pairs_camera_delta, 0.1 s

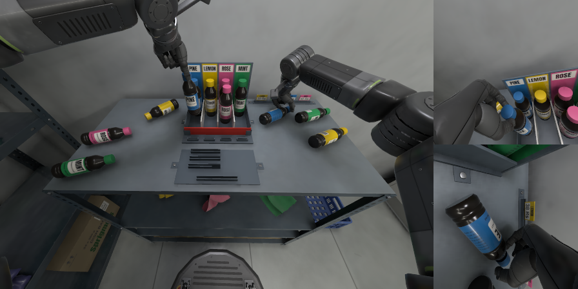R 301 -155 625, 61 57 55, -45 -32 83, 23, tips 15 21 124, 15 73 125, 6 43 74, -10 40 66, -21 38 59. L -97 -221 456, 21 55 81, 40 70 -59, 12, tips 15 -28 124, 15 -66 125, 6 -45 63, -10 -43 56, -22 -42 51. Base. Head 2 40. Camera 1289, 0 -67 -74

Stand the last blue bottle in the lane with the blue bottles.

R: position x=+0 y=+0 z=+0 grip=+1 thumb thumb_x=+0 thumb_y=+0 thumb_z=+0 index index_x=+0 index_y=-1 index_z=+0 middle middle_x=+0 middle_y=+0 middle_z=+0 ring ring_x=+0 ring_y=+0 ring_z=+0 little little_x=+0 little_y=+0 little_z=+0 | L: position x=+0 y=-1 z=-1 grip=-12 thumb thumb_x=+1 thumb_y=-15 thumb_z=-4 index index_x=+3 index_y=+16 index_z=-5 middle middle_x=+0 middle_y=+0 middle_z=+0 ring ring_x=+0 ring_y=+0 ring_z=+0 little little_x=+1 little_y=+0 little_z=+1
